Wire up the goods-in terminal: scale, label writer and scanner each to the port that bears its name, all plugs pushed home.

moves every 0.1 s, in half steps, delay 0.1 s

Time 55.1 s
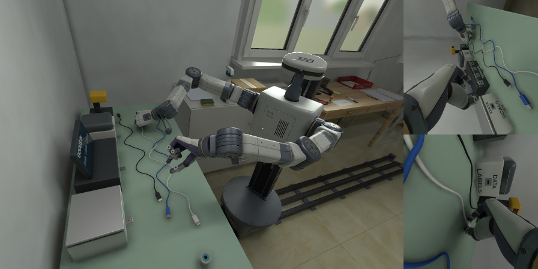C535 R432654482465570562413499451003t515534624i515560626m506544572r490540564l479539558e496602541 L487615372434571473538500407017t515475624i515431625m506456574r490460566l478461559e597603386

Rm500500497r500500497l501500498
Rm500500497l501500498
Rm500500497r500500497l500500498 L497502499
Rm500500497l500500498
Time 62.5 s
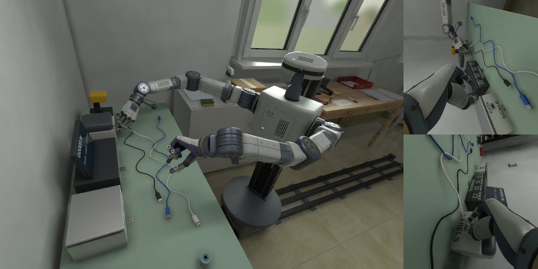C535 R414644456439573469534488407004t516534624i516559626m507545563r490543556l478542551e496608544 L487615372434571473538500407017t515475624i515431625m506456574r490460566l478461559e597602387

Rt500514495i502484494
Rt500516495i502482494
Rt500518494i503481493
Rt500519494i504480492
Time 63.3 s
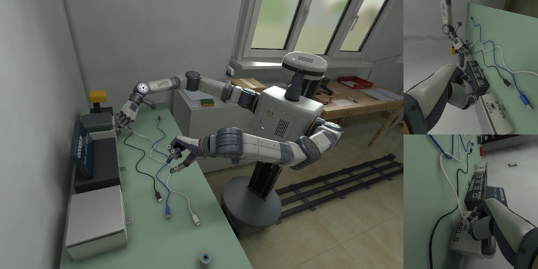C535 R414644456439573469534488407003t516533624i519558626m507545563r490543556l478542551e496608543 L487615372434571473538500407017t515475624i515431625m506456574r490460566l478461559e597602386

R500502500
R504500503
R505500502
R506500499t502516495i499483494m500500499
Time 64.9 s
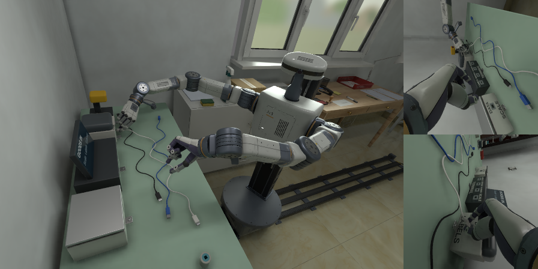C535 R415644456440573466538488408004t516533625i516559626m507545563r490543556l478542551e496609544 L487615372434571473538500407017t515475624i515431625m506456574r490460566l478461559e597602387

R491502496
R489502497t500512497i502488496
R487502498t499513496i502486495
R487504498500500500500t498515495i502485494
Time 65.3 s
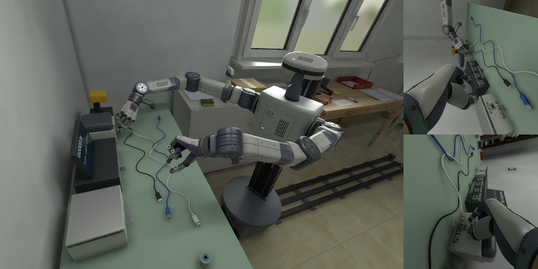C535 R414644456441573466538488408004t518533625i516559626m507545563r490543556l478542551e495609542 L487614372434571473538500407017t515475624i515431625m506456574r490460566l478461559e597602387

R487504498t498517494i503483493
Rt498519494i503482493
Ri503481492
Rt497519493
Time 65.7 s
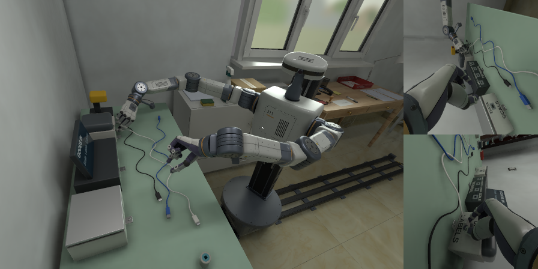C535 R414644456441573466538488408003t518534624i516559626m507545563r490543556l478542551e495609541 L487614372434571473538500407017t515475624i515431625m506456574r490460566l478461559e597602386

hold
hold
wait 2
R497502499
R503502501
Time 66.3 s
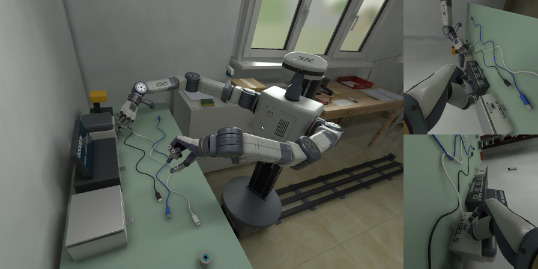C535 R414644456441573466538489408003t518534624i516559625m507545563r490543556l478542551e495609542 L487614372434571473538500407017t515475624i515431625m506456574r490460566l478461559e597602386

R505502502
R507502501
Rt498516495i503483494m500500499
Rt498510497i502488497
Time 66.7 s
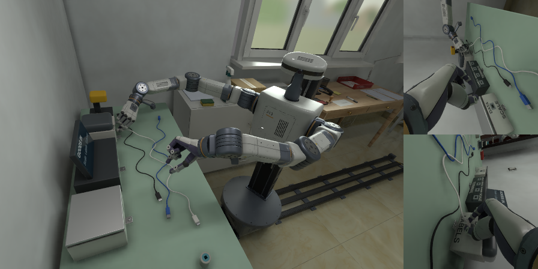C535 R415644456441573466538488408003t515534624i516559625m507545563r490543556l478542551e496609544 L487615372434571473538500407017t515475624i515431625m506456574r490460566l478461559e597602386

Rt500509497i502490497
hold
hold
R497498499503500494500t502510497i501491497
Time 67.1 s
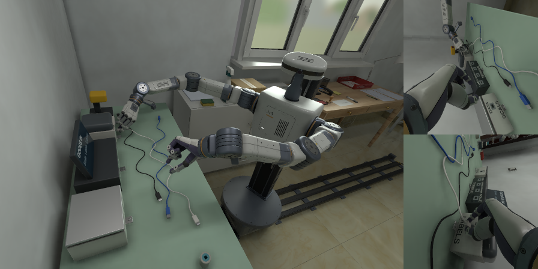C535 R415644456441573466538488408004t513533624i516559626m507545562r490543556l478542551e496609544 L487615372434571473538500407017t515475624i515431625m506456574r490460566l478461559e597602386

R496498500505500488500
R492498497
R489502497
R487502498t502511497i502490497
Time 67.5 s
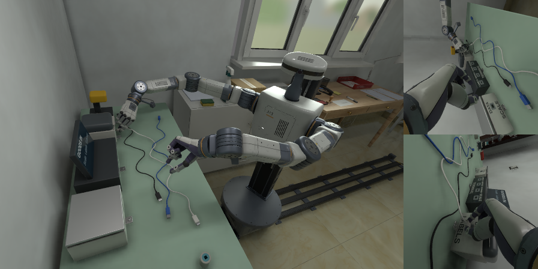C535 R415644456445577468538488408004t514533624i516559626m507545562r490543556l478542551e495608540 L487615372434571473538500407017t515475624i515431625m506456574r490460566l478461559e597602387

R485504497t501513496i501488496
R485504497t501515496i502487496
Rt501517495i502485495e496494488
R495502498t501519494i503483494
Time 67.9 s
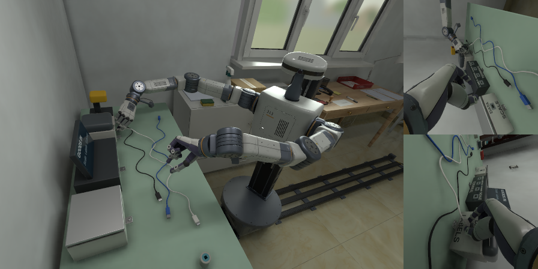C535 R413644456445577468538488408004t515533624i516559626m507545562r490543556l478542551e494608538 L487615372434571473538500407017t515475624i515431625m506456574r490460566l478461559e597603387

Rt501520493i503481492
hold
hold
Rt501519493
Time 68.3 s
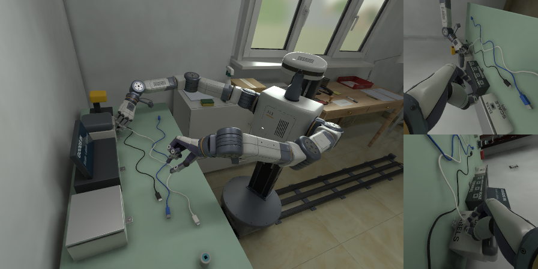C535 R413644456445577468537489408003t515533624i518558626m507545562r490543556l478542551e495608538 L487615372434571473538500407017t515475624i515431625m506456574r490460566l478461559e597603387

hold
R496502497t503527489i502474488m500500501
R492502497t503530487i503472486
R487500498i503471486
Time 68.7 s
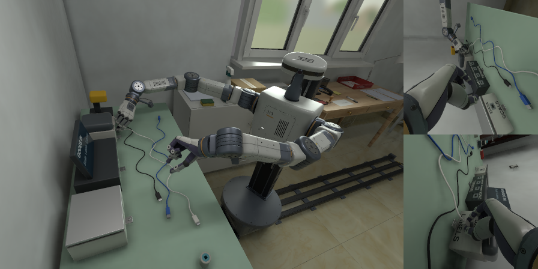C535 R413644456445577468538489408003t515534624i518558626m507545563r490543556l478542551e494608537 L487615372434571473538500407017t515475624i515431625m506456574r490460566l478461559e597603387

R485502497
R483504498e497510486
R484506499e496510488
R484506499e497508490
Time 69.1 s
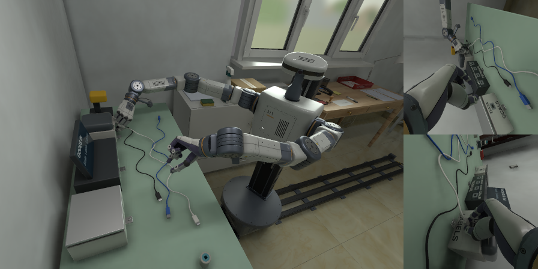C535 R412644456445577468538488408002t517534624i517559626m507545563r490543556l478542551e494609535 L487614372434571473538500407017t515475624i515431625m506456574r490460566l478461559e597602387

hold
R486506498
hold
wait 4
R490504498
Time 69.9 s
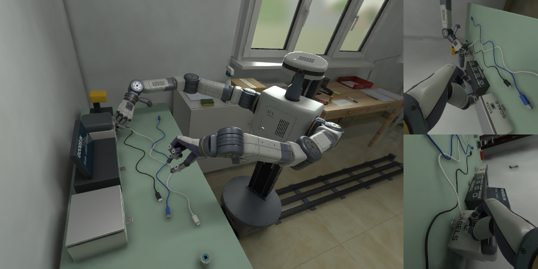C535 R412644456445577468538489408002t517535624i517559626m507545563r490543556l478542551e494609535 L487614372434571473538500407017t515475624i515431625m506456574r490460566l478461559e597602386

R496504500
R496502500
R498502501
hold
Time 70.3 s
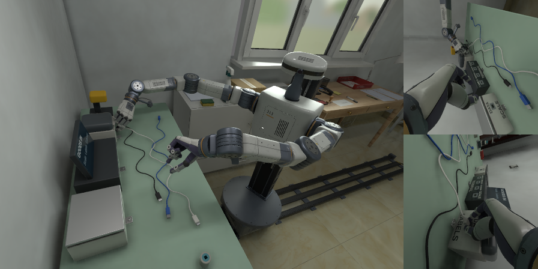C535 R412644456445577468538489408002t516534624i517559626m507545563r490543556l478542551e494609537 L487615372434571473538500407017t515475624i515431625m506456574r490460566l478461559e597602386

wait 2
Rt501515495i502484494
Rt501500500i500499500
Rt500498500i500502500
Rt500496500i500504500
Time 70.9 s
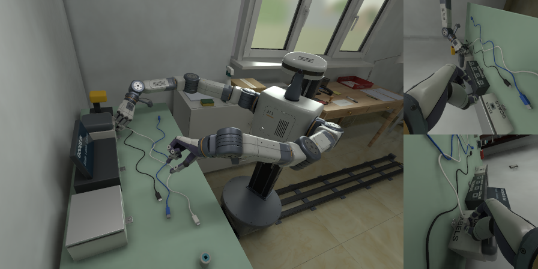C535 R412644456445577468538488408004t516533624i516560626m507545563r490543556l478542551e494609537 L487615372434571473538500407017t515475624i515431625m506456574r490460566l478461559e597602386

Rt499495500i499506499m500500502r500499502l500499501
Rt499495500m500501504r500497503l501497503
Rt499498500i499502499m500500505r500498506l500499504
Rm500497506r500499504l501499503
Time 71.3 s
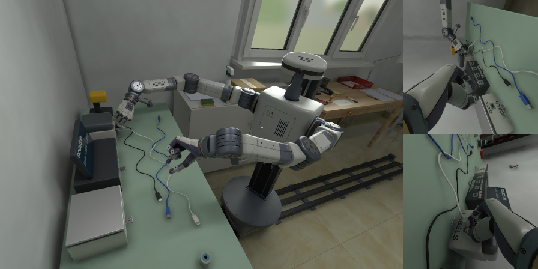C535 R412644456445577468537489408013t515528624i515566625m507545566r490541558l478540553e494609537 L487615372434571473538500407017t515475624i515431625m506456574r490460566l478461559e597602386

R508500503502500504500i500499500m500497505r500500503l501499506
R522502507506500511500m499499505r500500502
R533502512508500516500r500500502
R538504512510500520500r500500502
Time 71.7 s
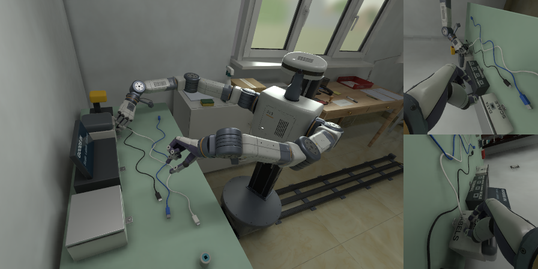C535 R414644457441575470538493408011t515528624i515566625m506543572r490540563l479539559e496608543 L486615372434571474538500407017t515475624i515431625m506456574r490460566l478461559e597602386

R530502509507500514500m500501502r500500502
R517502502504500507500r500500502
R504502500r500500502
hold
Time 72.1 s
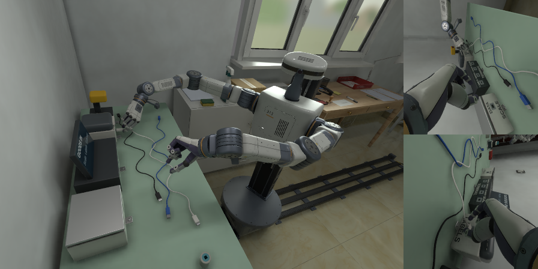C535 R419644458435571473538500408011t515528624i515566625m506544574r490540565l479539559e498608549 L487615372434571474538500407017t515475624i515431625m506456574r490460566l478461559e597602386

hold
hold
R502504499t500504500i500495500
R504506500501500502500
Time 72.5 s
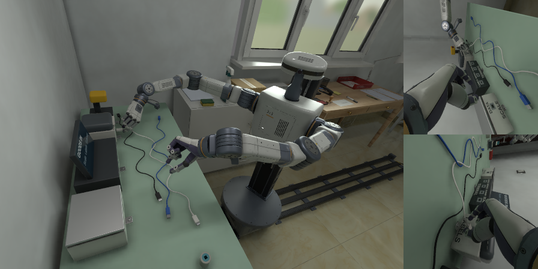C535 R419645458435571473538500408010t515529624i516565625m506544574r490540566l479539559e498608548 L487615372434571473538500407017t515475624i515431625m506456574r490460566l478461559e597602386

R503506501t500504500i500495500
Rt500504500i500495500
Ri501495500
Rt500503500i501495500
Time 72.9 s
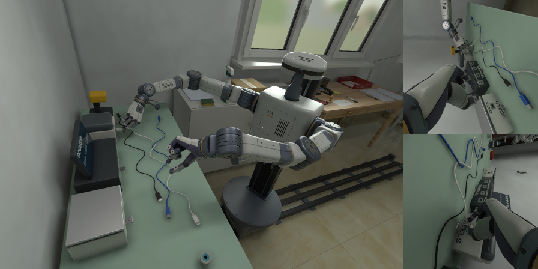C535 R419645458434570473538500408002t515534624i516558626m506544574r490540566l479539559e498608549 L487615372434571473538500407017t515475624i515431625m506456574r490460566l478461559e597602386

Rt500504500i501495500
Ri500495500
Rt500504500i500495499
Rt500503499
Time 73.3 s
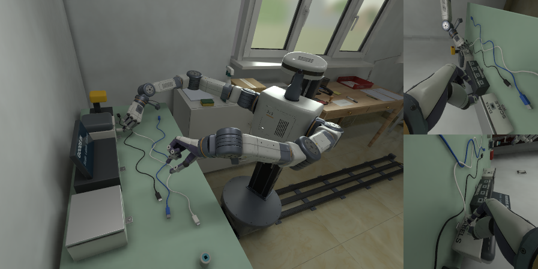C535 R419645458434570473538500408000t515536625i516554626m506544574r490540566l479539559e498608549 L487615372434571473538500407017t515475624i515431625m506456574r490460566l478461559e597602386

Rt501509498i502490497m500500498r500500498l500501499
Rt501513496i503486495m500500497r500500497l501500497
Rt501514495i503485494
R499498498t501514495i502485494m500500497r500500497l501500497
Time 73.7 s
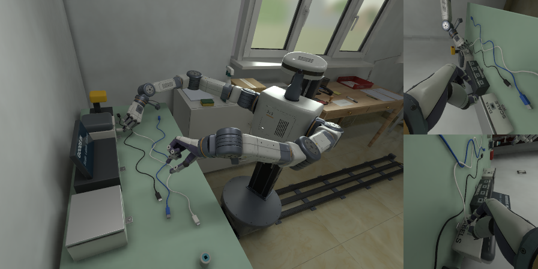C535 R419645458434570473538500408000t516537625i518553626m506544572r490540563l479539557e498608549 L487615372434571473538500407017t515475624i515431625m506456574r490460566l478461559e597602386

R498496496m500500497r500500497l500500497
R497496495m500500497
R492498497m500500497r500500497l500500498
R487500498m500500497l500501498
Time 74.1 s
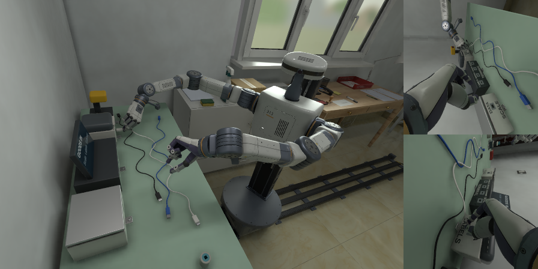C535 R419645458434571473538500408000t516537624i517553626m506544568r490540560l479539554e498608548 L487615372434571473538500407017t515475624i515431625m506456574r490460566l478461559e597602386

R483502498
R480502497m500500497r500501498l500501498
R478504496
R476504497m500500497r500501498l500501499
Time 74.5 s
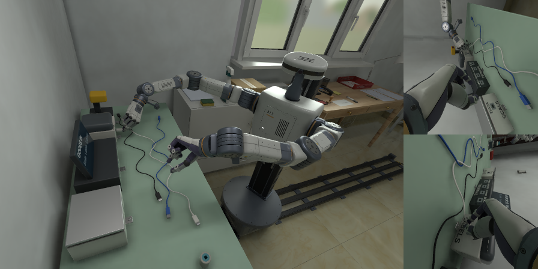C535 R418645458435571473539501408000t519538624i517553626m506544565r490541558l479540552e497608547 L487614372434571473538500407017t515475624i515431625m506456574r490460566l478461559e597602386

R474502498
R476502497
R479502495m500501499r499501499l500501499
R480504492
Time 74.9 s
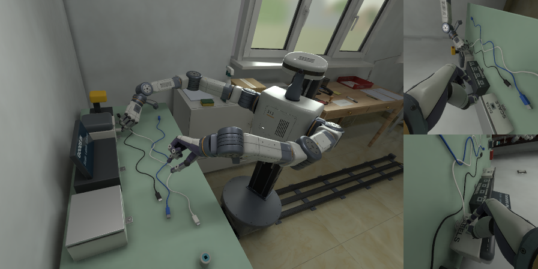C535 R417645457435571473539500408000t519537624i517553626m506544563r490541557l478541551e496608545 L487614372434570473538500407017t515475624i515431625m506456574r490460566l478461559e597602386

R481504494
R480506497
hold
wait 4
R488504499
